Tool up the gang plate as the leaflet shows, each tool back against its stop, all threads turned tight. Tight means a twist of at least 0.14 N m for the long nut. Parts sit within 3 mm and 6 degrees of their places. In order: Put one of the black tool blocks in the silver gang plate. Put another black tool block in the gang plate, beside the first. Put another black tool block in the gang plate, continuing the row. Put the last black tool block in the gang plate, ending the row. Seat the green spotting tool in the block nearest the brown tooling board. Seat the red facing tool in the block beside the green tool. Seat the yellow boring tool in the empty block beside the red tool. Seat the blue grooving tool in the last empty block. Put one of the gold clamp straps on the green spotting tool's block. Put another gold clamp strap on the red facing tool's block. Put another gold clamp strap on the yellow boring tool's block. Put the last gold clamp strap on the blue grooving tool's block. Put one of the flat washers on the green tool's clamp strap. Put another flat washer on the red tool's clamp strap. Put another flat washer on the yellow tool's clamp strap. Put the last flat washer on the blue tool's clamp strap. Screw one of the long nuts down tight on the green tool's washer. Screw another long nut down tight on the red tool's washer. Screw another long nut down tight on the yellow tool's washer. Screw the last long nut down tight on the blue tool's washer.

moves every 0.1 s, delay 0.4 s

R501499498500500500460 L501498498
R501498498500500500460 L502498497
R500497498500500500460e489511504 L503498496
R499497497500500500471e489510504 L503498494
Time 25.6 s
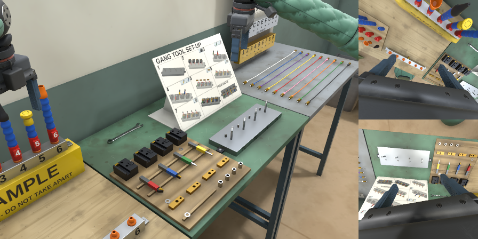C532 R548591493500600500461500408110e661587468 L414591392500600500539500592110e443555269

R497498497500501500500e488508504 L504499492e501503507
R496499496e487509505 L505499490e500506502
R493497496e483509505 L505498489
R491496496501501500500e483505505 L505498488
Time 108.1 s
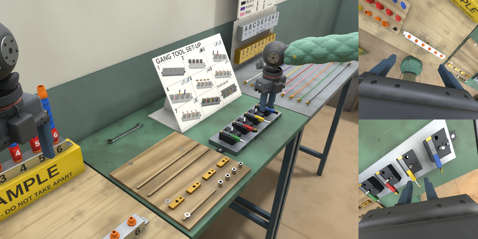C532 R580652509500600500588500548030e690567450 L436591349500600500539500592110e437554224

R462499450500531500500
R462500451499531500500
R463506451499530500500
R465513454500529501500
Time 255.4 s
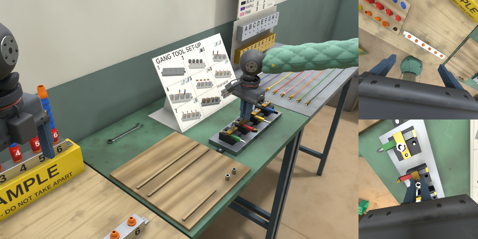C532 R561656502500600500444500583012e678576459 L436591349500600500539500592110e437554224

R501498499500555500500
R501498499500555500500e494508504
R501498499500554500500
R501498499500556500500
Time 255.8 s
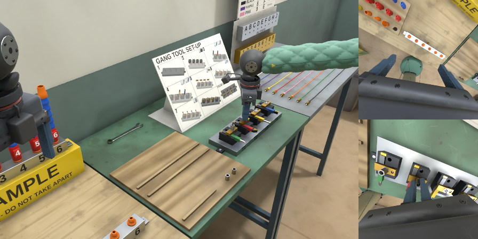C532 R561656502500600500522500597012e678576459 L436591349500600500539500592110e437554224

R501498499500556500500
R501498499500555500500
R501498499500554500500
R501498499500555500500e494507504
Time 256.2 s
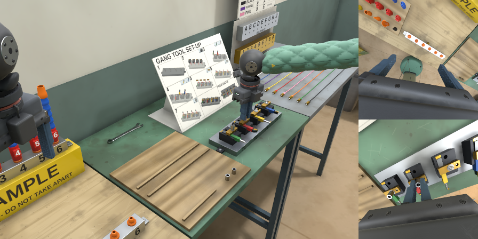C532 R561656502500600500586500551012e678576459 L436591349500600500539500592110e437554224

R501498499500553500500
R501498499500546500500
R501498499500539500500
R501498499500532500500
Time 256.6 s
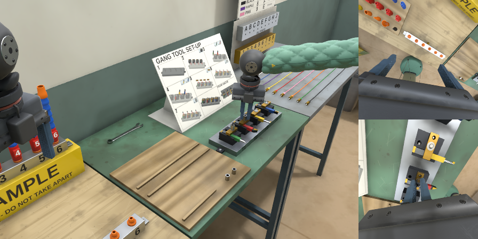C532 R561656502500600500596500473012e678575459 L436591349500600500539500592110e437554224

R501498499500525500500
R501498499500520500500
R501498499500514500500
hold
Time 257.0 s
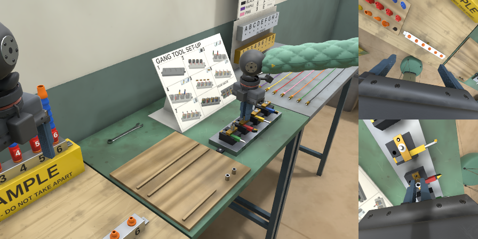C532 R561656502500600500558500419012e678575459 L436591349500600500539500592110e437554224

hold
hold
R501498499500502500510
R501498499500502500509
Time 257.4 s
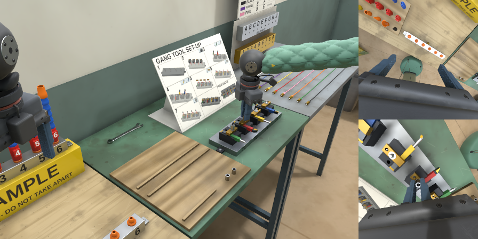C532 R561656502500600500534500406012e678574459 L436591349500600500539500592110e437554224

hold
hold
R500496498
R500491498
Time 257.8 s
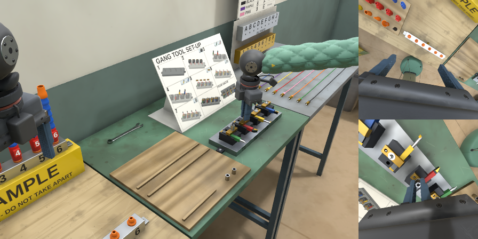C532 R561656502500600500532500405012e678574459 L436591349500600500539500592110e437554224

R500486498e497509503
R500482498500499500500
R498484493500494500500
R496491485500487500500
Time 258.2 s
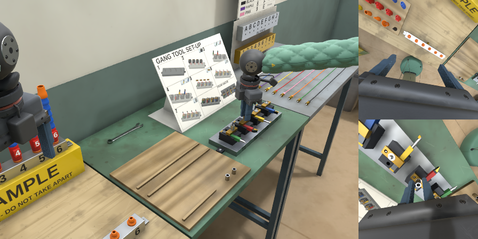C532 R561656502500600500531500405021e678574459 L436591349500600500539500592110e437554224

R492496473500477500504
R487498461500466500500
R484498453500459500500
R483498450500455500500
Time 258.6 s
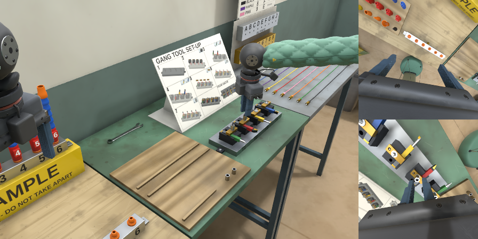C532 R560650500500600500536500407021e679575458 L436591349500600500539500592110e437554224

R484498450500455500500
R483499449500454500500
R483498450500455500500
R483498450499456500500
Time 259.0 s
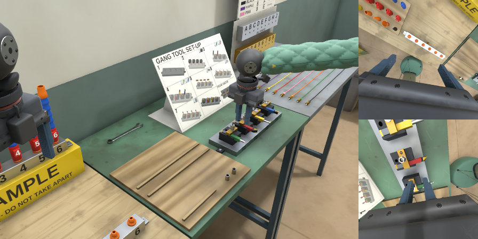C532 R554650484500600500578500437025e678575459 L436591349500600500539500592110e437554224

R483501449499455500500
R484505451500455500500
R485513452500457500500
R486522458499463500500
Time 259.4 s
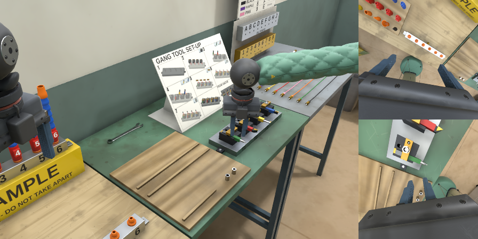C532 R547650463500600501600500500025e674579461 L436591349500600500539500592110e437554224

R489523467499472500500
R494516479500482500500
R498507490500492501500
R500502496
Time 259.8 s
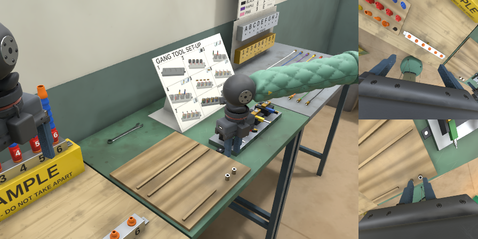C532 R540654443500600501580499559025e665587466 L436591349500600500539500592110e437554224

R501499498500500500500
hold
hold
R500502500
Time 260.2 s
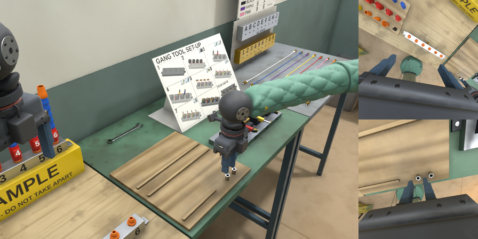C532 R537661436500600500565500576025e659593468 L436591349500600500539500592110e437554224

R500506499
R501510499
R501512499
R501513499
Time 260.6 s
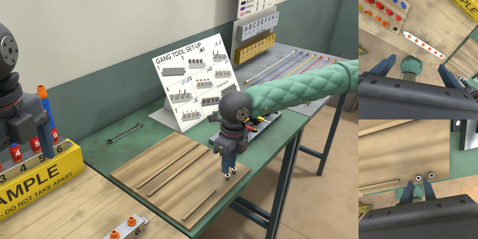C532 R537661435500600500565500576025e659594468 L436591349500600500539500592110e437554224

R501512499
R501508499
R500504499
hold
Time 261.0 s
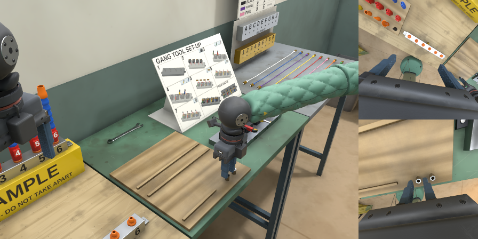C532 R537666435500600500565500576025e658595468 L436591349500600500539500592110e437554224

hold
R501498499500500500484
hold
hold
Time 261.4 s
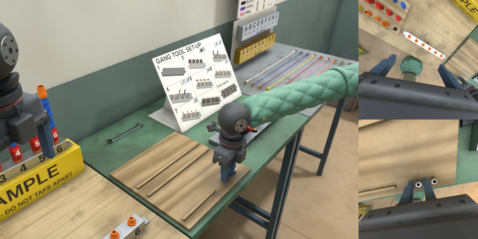C532 R537670436500600500565500576025e658596469 L436591349500600500539500592110e437554224

hold
hold
hold
R501494498
R501486499
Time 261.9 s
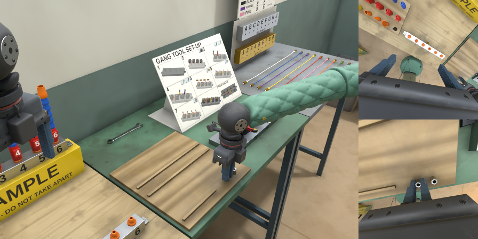C532 R537670436500600500565500576012e658596469 L436591349500600500539500592110e437554224

R502472502500497500500
R504460506500493500500
R508456516500483500500
R513461526500472500500
R517474535500464500500
R519487539500459500500e520487492
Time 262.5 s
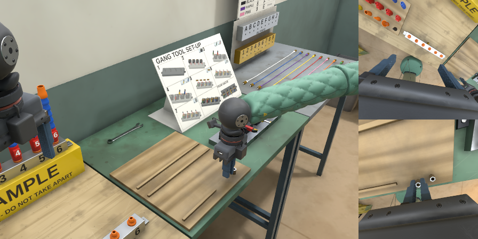C532 R538665436500600500563500577012e659594468 L436591349500600500539500592110e437554224

R519496540500458500500e516491492
R520498544500454500500
R521499543500456500500
R520498540501458500500
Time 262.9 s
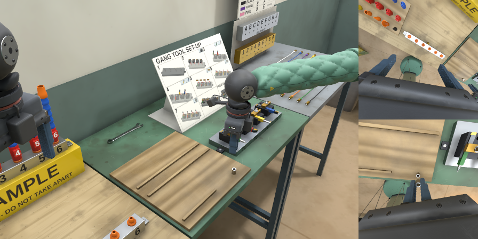C532 R542649447500600500531500595012e667584465 L436591349500600500539500592110e437554224

R519498540501457501500
R520498541500456500500
R519497540500458500500
R520498541501457500500
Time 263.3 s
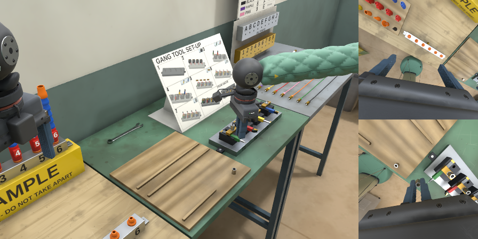C532 R550649465500600499469501595012e676578460 L436591349500600500539500592110e437554224

R520499541501457500500
R520498541500456500500e499504501
R520498542500455500500e498506502
R520498543501455500500e497507503
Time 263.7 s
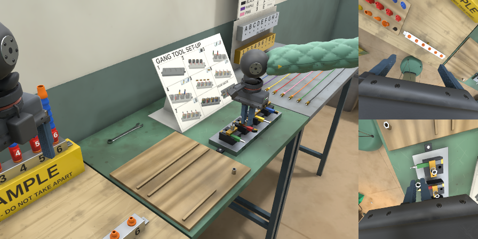C532 R559649482500600499419501559012e681573457 L436591349500600500539500592110e437554224

R520499541501458500500
R517502535501463500500
R513504526501471500500
R507503514501483500500
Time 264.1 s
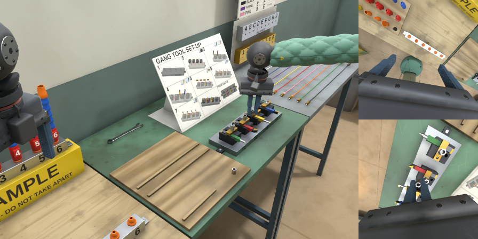C532 R567649501500600499400500498012e684571455 L436591349500600500539500592110e437555224

R504501506500492500500
R502500500
hold
hold
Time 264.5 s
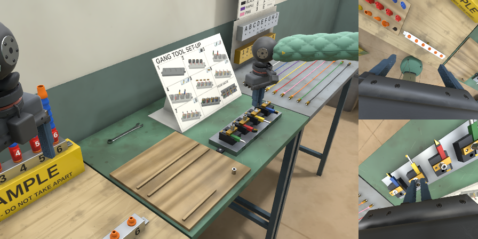C532 R574650516500600500415500447012e684572455 L436591349500600500539500592110e437554223

hold
R500501499
R500505498
R500505498
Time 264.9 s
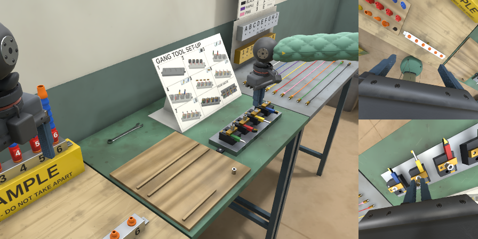C532 R575651518500600500419500441012e683572455 L436591349500600500539500592110e437554223

R500504499
R500503499
R501502498
R501501498
R501501499
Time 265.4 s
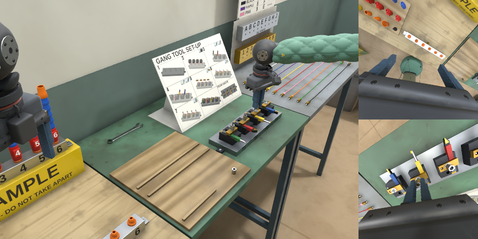C532 R575653518500600499419500441012e683572456 L436591349500600500539500592110e437554224

R501501498
R501501498500503500500
R501501498500523500500
R501501498500544500500
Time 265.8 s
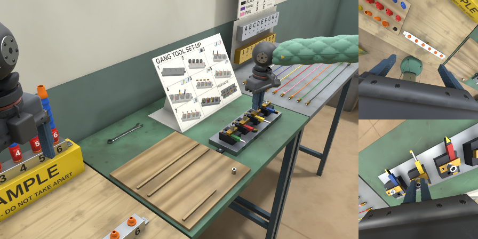C532 R575655518500600500419500441012e683572456 L436591349500600500539500592110e437554223

R501501498500554500500e493507505
R501502498500557500500
R501501498500556500500
R501502498500557500500
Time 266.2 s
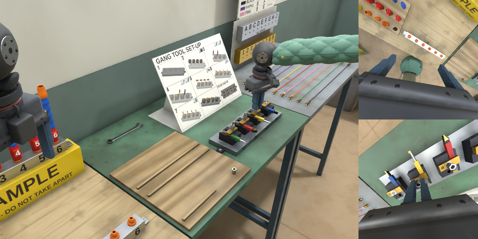C532 R575655518500600500412500452012e683572456 L436591349500600500539500592110e437554224

R501501498500558500500e493507505
R501501498500558500500
R501501498500558500500
R501501498500557500500
